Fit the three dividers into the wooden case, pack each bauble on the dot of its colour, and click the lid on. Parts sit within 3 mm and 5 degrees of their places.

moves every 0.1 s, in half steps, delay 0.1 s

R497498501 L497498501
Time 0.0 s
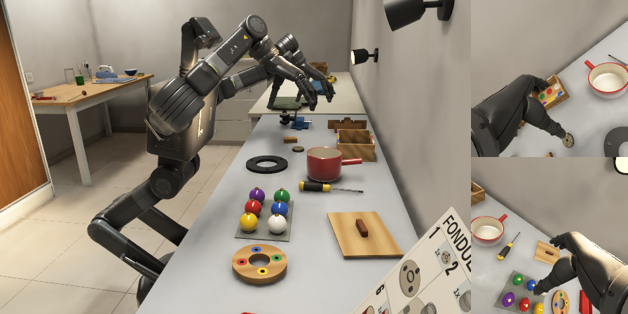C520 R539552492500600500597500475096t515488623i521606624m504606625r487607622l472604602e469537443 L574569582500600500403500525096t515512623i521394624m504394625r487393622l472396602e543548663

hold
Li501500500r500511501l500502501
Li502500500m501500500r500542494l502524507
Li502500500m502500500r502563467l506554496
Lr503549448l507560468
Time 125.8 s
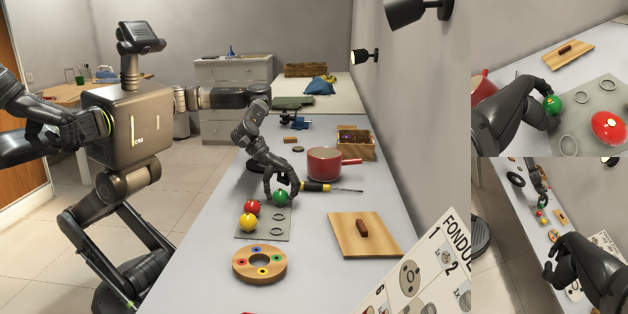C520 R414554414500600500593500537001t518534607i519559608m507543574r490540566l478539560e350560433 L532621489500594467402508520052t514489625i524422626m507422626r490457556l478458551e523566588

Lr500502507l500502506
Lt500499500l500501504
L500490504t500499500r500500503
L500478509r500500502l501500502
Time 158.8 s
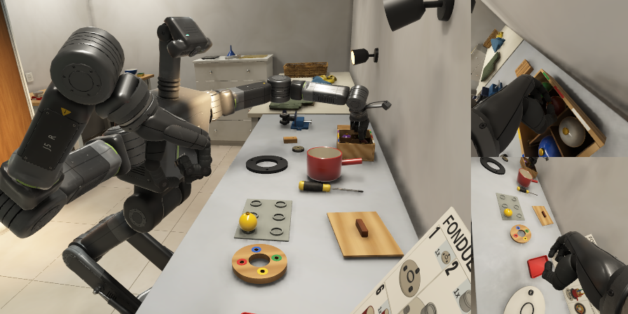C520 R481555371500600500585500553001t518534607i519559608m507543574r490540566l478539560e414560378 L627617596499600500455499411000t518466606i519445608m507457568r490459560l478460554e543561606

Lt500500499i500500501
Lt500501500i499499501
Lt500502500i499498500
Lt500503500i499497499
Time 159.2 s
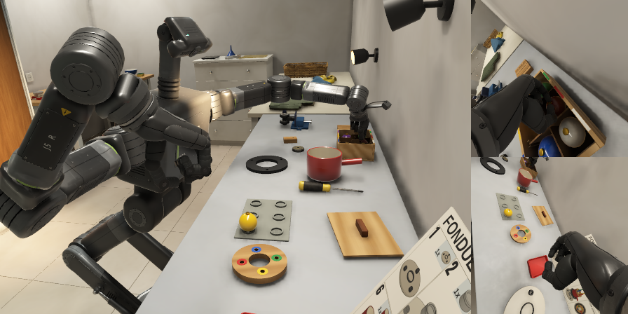C520 R481555371500600500585500553001t518534607i519559608m507543574r490540566l478539560e414560378 L627617596499600500455499411001t518466606i518444609m507457568r490459560l478460554e543561605

Lt500503500i499494499m500500502r500500502l500500501
Lt499501500m500501503l501501503
Lm500500505r500500502l501502503
L497494501t500499500i500499500r500500502l501501503
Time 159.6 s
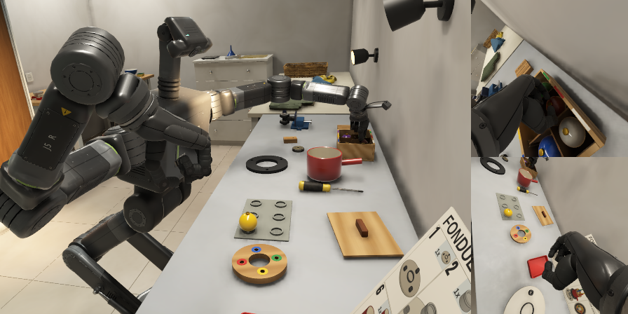C520 R481555371500600500585500553001t518534607i519559608m507543574r490540566l478539560e414560378 L627617596499600500455499411006t518469606i518438608m507457570r490459562l479460556e543561605

L497490501t500499500r500500502l500500502
L499482502m499500501r500500502
L499472502r500500502l500500501
L498460499m500500501e498482499
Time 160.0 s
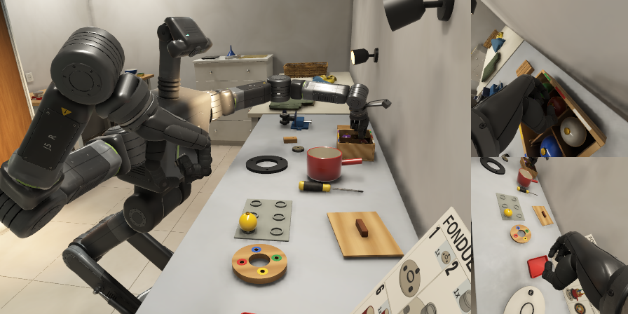C520 R481555371500600500585500553001t518534607i519559608m507543574r490540566l478539560e414560378 L627615596499600499455499411006t518468606i518438608m506457573r490459565l479461559e543561606

L496450498r500501501e498478499
L490446484500506500500e494474504
L477444460500516500500
L463454433500528500500
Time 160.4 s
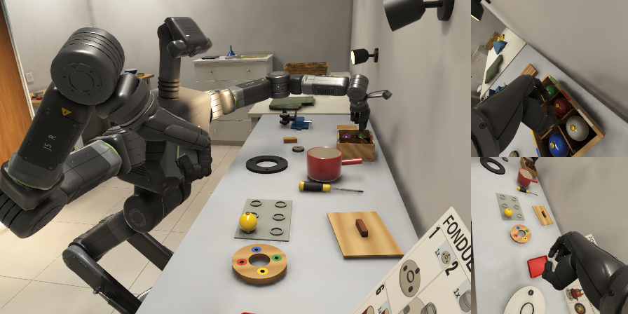C520 R481555371500600500585500553001t518534607i519559608m507543574r490540566l478539560e414560378 L625605593499600499451499413006t518468606i518438608m507457574r490460566l479461559e542556607

L454474416500536500500
L449490404500540500500
L446498400500540500500
L444500400500542500500e495496506
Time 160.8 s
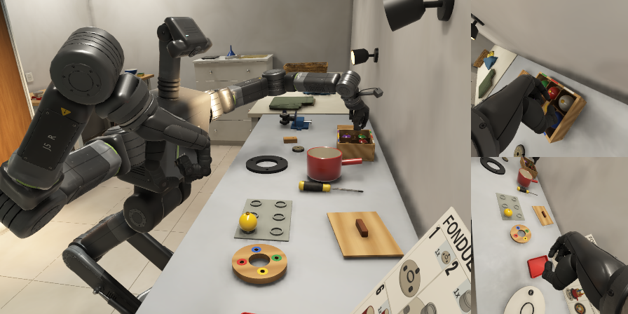C520 R481555371500600500585500553001t518534607i519559608m507543574r490540566l478539560e414560378 L617601577500600500433500426006t518468606i518438608m507457574r490460566l479461559e540555610

L441500402500542500500e496494505
L439498401498542499500e502494496
L436498402497542501500e503494495
L434498401499542502500
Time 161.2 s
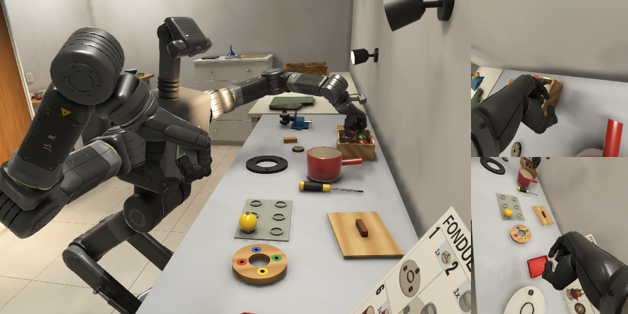C520 R481555371500600500585500553001t518534607i519559608m507543574r490540566l478539560e414560378 L606602558501600500415501447006t518468606i518438608m507457574r490460566l479461559e539555610

L432498402499542502500
L427500402500542500500
L426498404498542499500e514490476
L424498405499542502500
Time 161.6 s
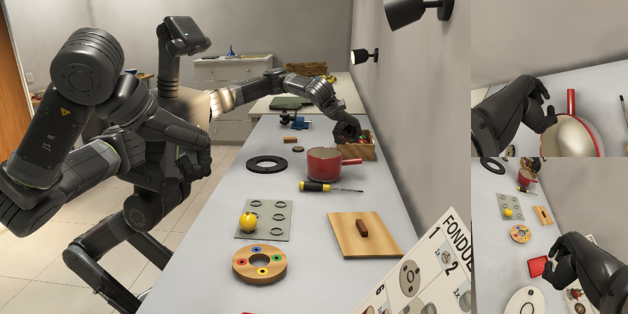C520 R481555371500600500585500553001t518534607i519559608m507543574r490540566l478539560e414559379 L591602536501600501403501476006t518468606i518438608m507457574r490460566l479461559e542554606

L422496409499540502500
L419498410499540502500
L421498411498540499500e522486455
L420500412500540500500
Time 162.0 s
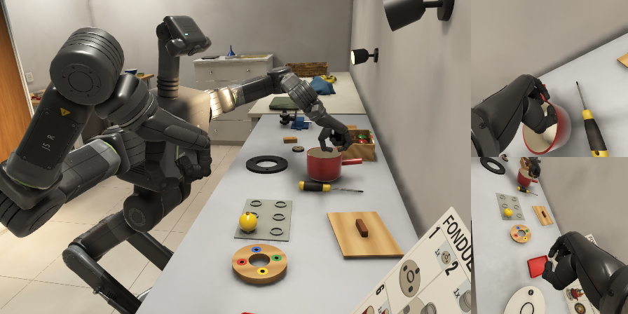C520 R481555371500600500585500553001t518534607i519559608m507543574r490540566l478539560e413559379 L578601521500600500400500500006t518468606i518438608m507457574r490460566l479461559e545552601

L416498412499540502500
L412496415499540502500
L411498417497538501500e521486434
L412498420498538499500e519484429
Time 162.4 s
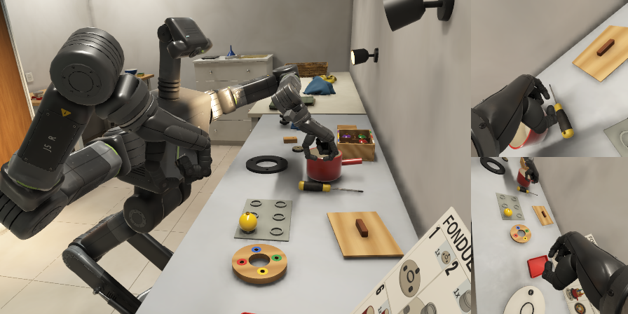C520 R481555371500600500585500553001t518534607i519559608m507543574r490540566l478539560e414560378 L562601503500600501404500527006t518468606i518438608m507457574r490460566l479461559e549550590

L412498420500538500500e519486425
L410498421499538502500e516490421
L409498422499538502500e512488417
L408498424500536500500
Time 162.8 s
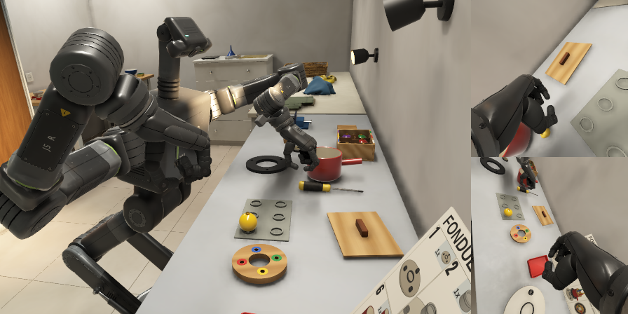C520 R481555371500600500585500553001t518534607i519559608m507543574r490540566l478539560e414560378 L544601487500600500413500550006t518468606i518438608m507457574r490460566l479461559e553547575

L405498425500536500500
L403498424497536501500
L404498427497536501500e491494404
L406498428497536501500e486490406
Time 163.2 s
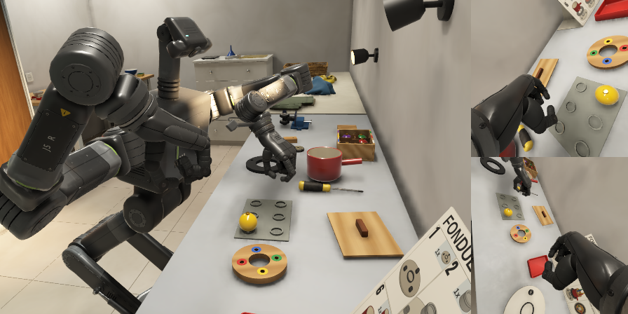C520 R481555371500600500585500553001t518534607i519559608m507543574r490540566l478539560e414560378 L526602472500600500428500569006t518468606i518438608m507457574r490460566l479461559e553545557

L409496431500534500500
L419498438500530500500
L432498452500524500500
L455498469497516501500
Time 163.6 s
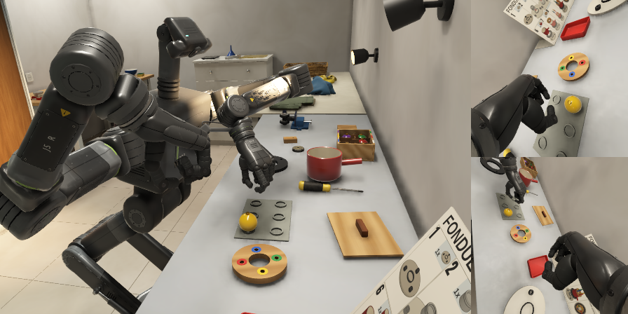C520 R481555371500600500585500553001t518534607i519559608m507543574r490540566l478539560e414560378 L509601459500600501445500583006t518468606i518438608m507457574r490460566l479461559e550544539

L477498487497508501500
hold
hold
hold
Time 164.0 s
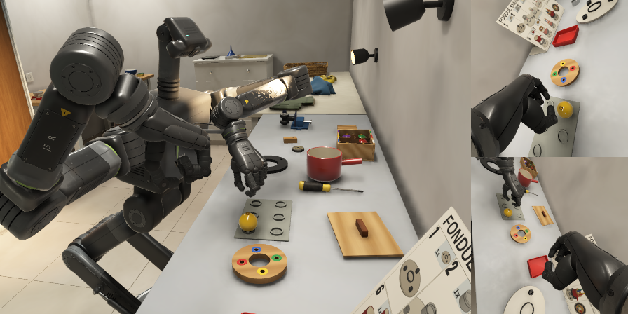C520 R481555371500600500585500553001t518534607i519559608m507543574r490540566l478539560e414560378 L505601456500600500449500586006t518468606i518438608m507457574r490460566l479461559e548544534

hold
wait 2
L500498504
hold
hold
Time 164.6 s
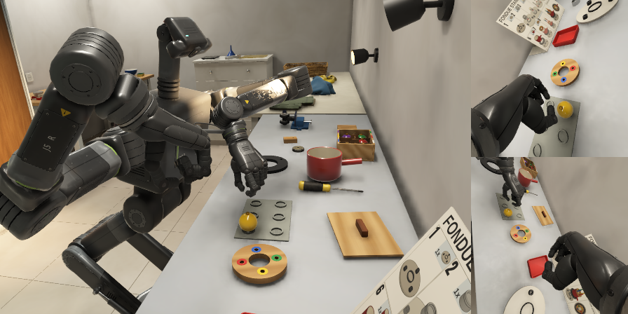C520 R481555371500600500585500553001t518534607i519559608m507543574r490540566l478539560e414560378 L505602456500600500449500586006t518468606i518438608m507457574r490460566l479461559e549544534

hold
L502522501t500502500i500498500
L504544500
L504550500t500502500
L502536501
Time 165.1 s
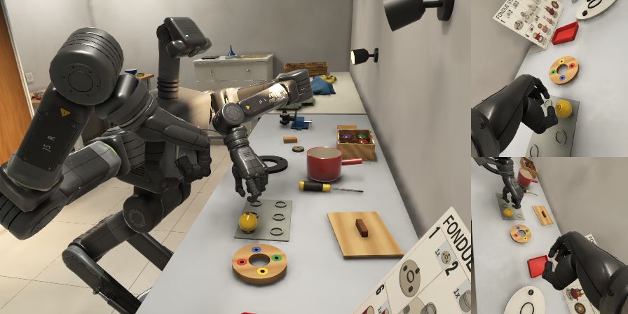C520 R481555371500600500585500553001t518534607i519559608m507543574r490540566l478539560e414560378 L506607456500600500449500586008t518470606i518436608m507457574r490460566l479461559e549547534

L499534502
L498540504e500518491
L498536504
L499524502
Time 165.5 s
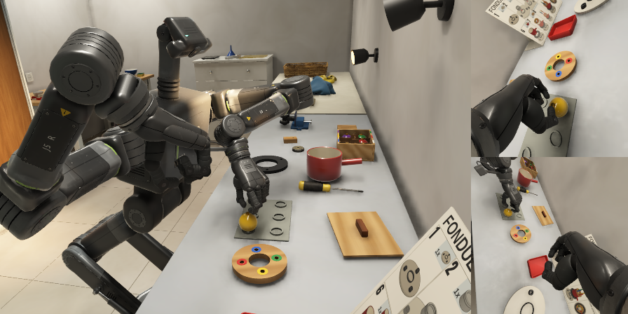C520 R481555371500600500585500553001t518534607i519559608m507543574r490540566l478539560e414560378 L506615456500600500449500586009t518470606i518436608m507457574r490460566l479461559e550552532

L499512502
hold
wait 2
L499498502t500495500i500505500
hold
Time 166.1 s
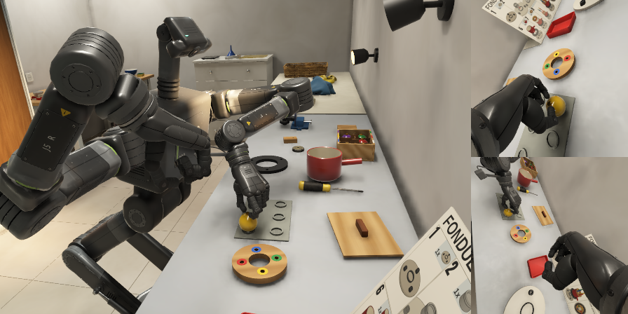C520 R481555371500600500585500553001t518534607i519559608m507543574r490540566l478539560e414560378 L506617456500600500449500586009t518470606i518436608m507457574r490460566l479461559e550554532

Li501505500
Li501505500
Lt500499500i501505500
Lt500498500i500505500
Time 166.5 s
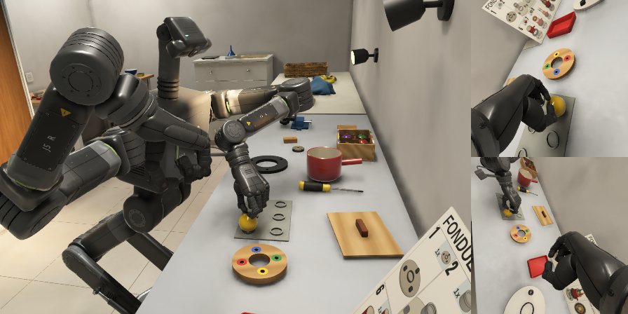C520 R481555371500600500585500553001t518534607i519559608m507543574r490540566l478539560e414560378 L506617455500600500449500586001t518465606i519442608m507457574r490460566l479461559e550554532

Lt500502500i500501500
Lt500499499i500502498m500500499r500500499l500500499
Lt500497498i500503497m500500497r500500497l501500497
Lt500496498i500504498
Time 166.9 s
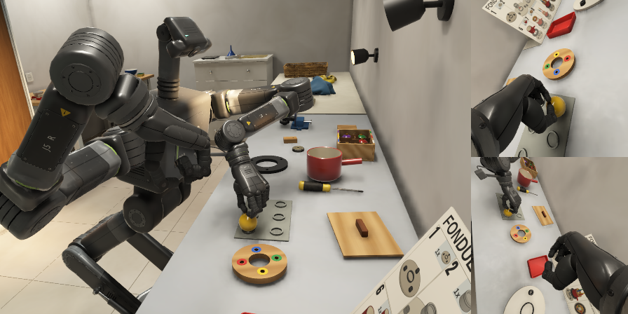C520 R481555371500600500585500553001t518534607i519559608m507543574r490540566l478539560e414560378 L506617455500600500449500586001t518466606i519444608m507457574r490460566l479461559e550553532

L499494502m500500497r500500497l501499497
L499488502t500497499m500500497r500500497
L499480502t500498499i500503499m500500497l500499498
L499474502m500500497r500499498
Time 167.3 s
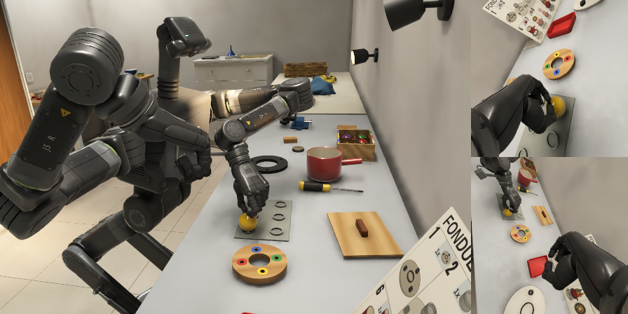C520 R481555371500600500585500553001t518534607i519559608m507543574r490540566l478539560e414560378 L506617455500600500449500586000t518466606i519444608m507457570r490460562l479460555e550553532

L498466504
L498456504m500499500
L499436502
L501414503e490448511
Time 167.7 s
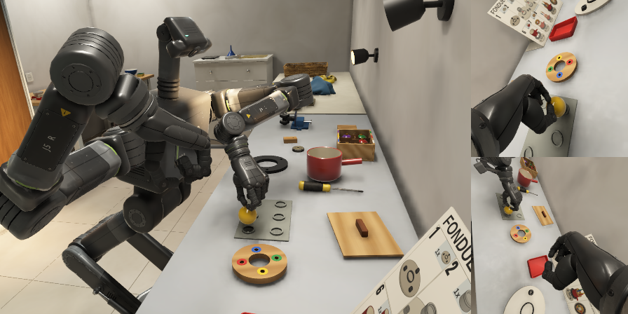C520 R481555371500600500585500553001t518534607i519559608m507543574r490540566l478539560e414560378 L506611456500600500449500586000t518466606i519444608m507456567r490459560l479460554e549550533

L510400512500498500500e490440524
L524398525500494500500
L545416544500488500500
L569448565500482500500
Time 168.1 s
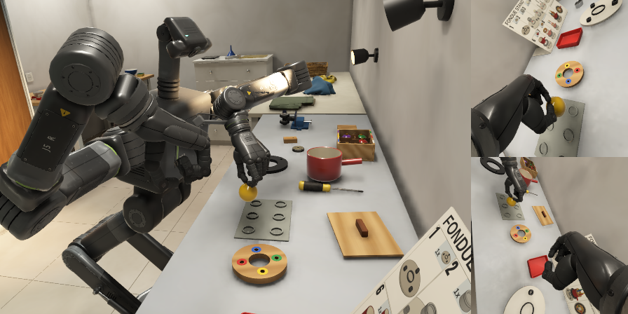C520 R481555371500600500585500553001t518534607i519559608m507543574r490540566l478539560e414560378 L509591458500600500447500585001t518466606i519444608m507456568r490459560l479460554e549538542

L584476579502478501500
L590492584502476501500e514506604
L590496584500476500500
L588498585501474498500
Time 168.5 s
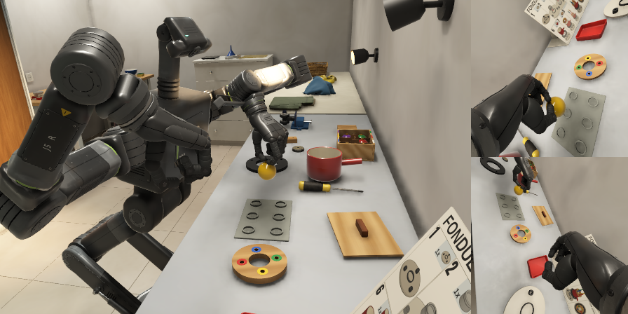C520 R481555371500600500585500553001t518534607i519559608m507543574r490540566l478539560e414560378 L525586473499600500435500576001t518466606i519444608m507456568r490459560l479460554e552539563

L585500586501474498500
L585500586500472500500
L586498588500470500500e485520595
L583498589500468500500e478512591
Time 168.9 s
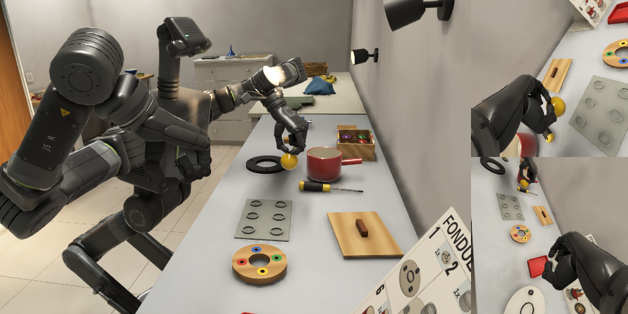C520 R481555371500600500585500553001t518534607i519559608m507543574r490540566l478539560e414560378 L540586487500600500424500565001t518466606i519444608m507456568r490459560l479460554e551543577

L580498592501468498500
L579498594501466498500
L577498593500464500500
L577498593500462500500
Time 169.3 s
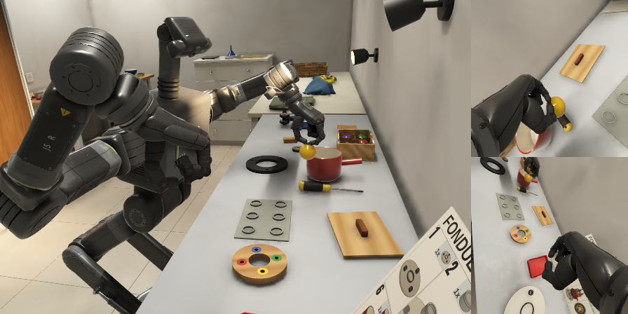C520 R481555371500600500585500553001t518534607i519559608m507543574r490540566l478539560e414560378 L558586506500600500410500545001t518466606i519444608m507456568r490459560l479460554e545547598

L577498598502462501500
L572498599503460499500e468510556
L569498600501458498500
L565496596501458498500
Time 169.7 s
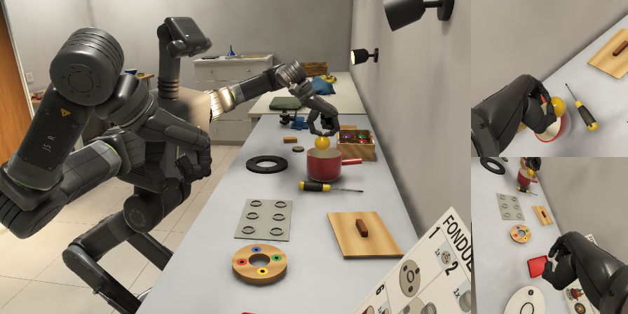C520 R481555371500600500585500553001t518534607i519559608m507543574r490540566l478539560e414560378 L571587522499600500403499523001t518466606i519444608m507456568r490459560l479460554e541550607

L561498594500460500500
L559498593500460500500
L554498591501458498500
L551498587501458498500
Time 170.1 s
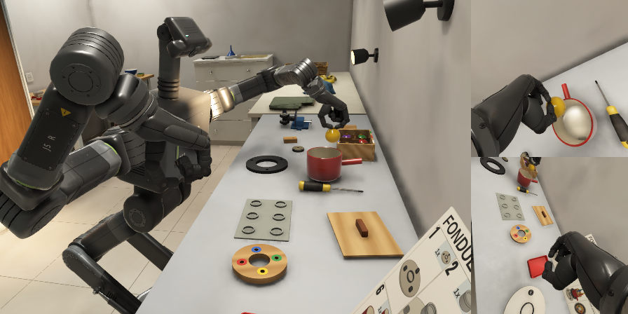C520 R481555371500600500585500553001t518534607i519559608m507543574r490540566l478539560e414560378 L584586541499600500400499496001t518466606i519444608m507456568r490459560l479460554e535553614

L547498587501458498500e487500518
L545498586500458500500
L541498585500458500500
L539498584500458500500
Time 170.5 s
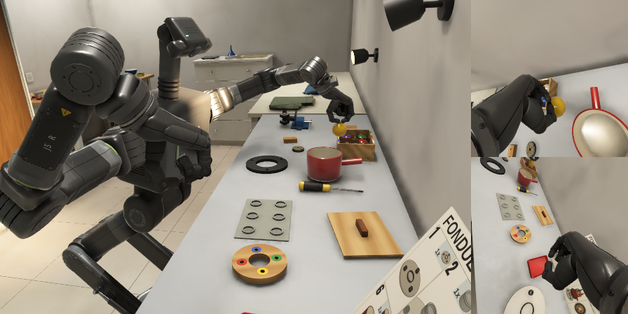C520 R481555371500600500585500553001t518534607i519559608m507543574r490540566l478539560e414560378 L593586557500600500405500468001t518466606i519444608m507456568r490459560l479460554e532554618

L536498582501460498500
L534498581503460499500
L533500578503458499500
L533498578500458500500
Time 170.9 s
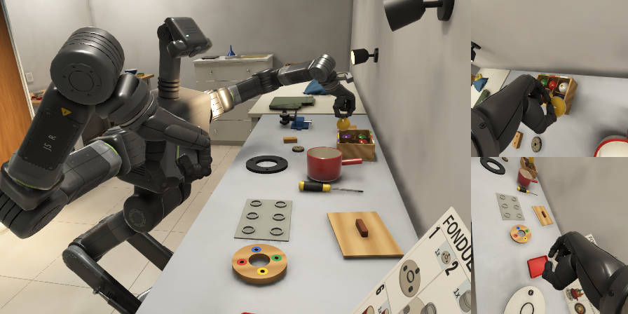C520 R481555371500600500585500553001t518534607i519559608m507543574r490540566l478539560e414560378 L601586573500600500418500443001t518466606i519444608m507456568r490459560l479460554e531555619

L530498577500458500500e504492497
L529498578501460498500
L528504576501460498500
L526520570500462500500
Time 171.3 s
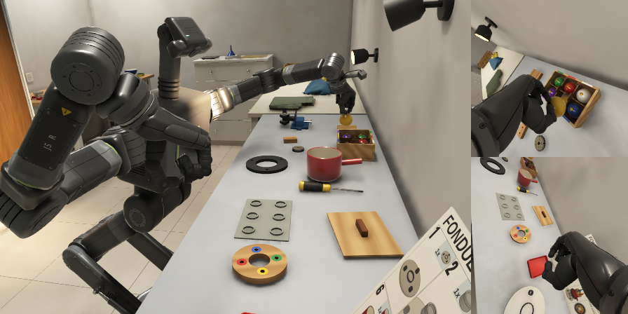C520 R481554371500600500585500553001t518534607i519559608m507543574r490540566l478539560e414560378 L608586588500600500437500422001t518466606i519444608m507456568r490459560l479460554e532555619

L521536557500470500500
L512550535501482498500
L504544515501492498500
L498524504
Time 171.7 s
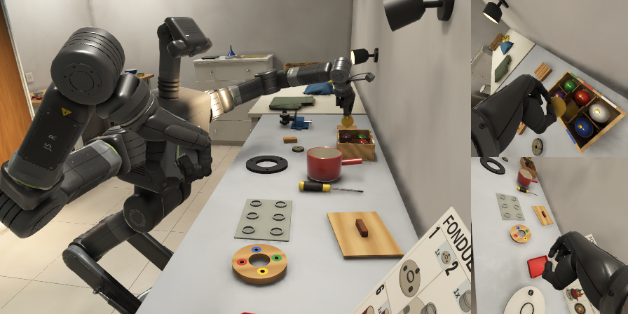C520 R481555371500600500585500553001t518534607i519559608m507543574r490540566l478539560e414560378 L612593599500600500454500411001t518466606i519444608m507456568r490459560l479460554e533557618

hold
L497498501
hold
L499500502
L502514501503500499500
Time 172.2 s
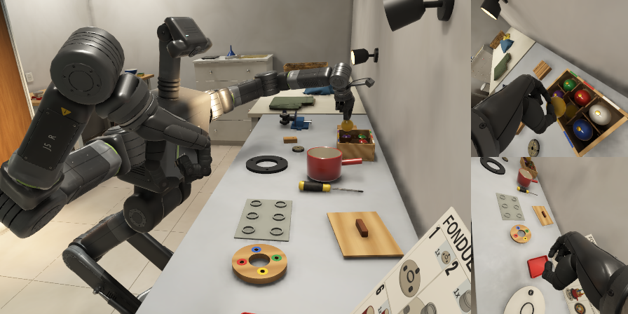C520 R481555371500600500585500553001t518534607i519559608m507543574r490540566l478539560e414560378 L612596600500600500455500411001t518466606i519444608m507456568r490459560l479460554e533558618

L502528501504500500500
L502534501
L499532502
L499542502
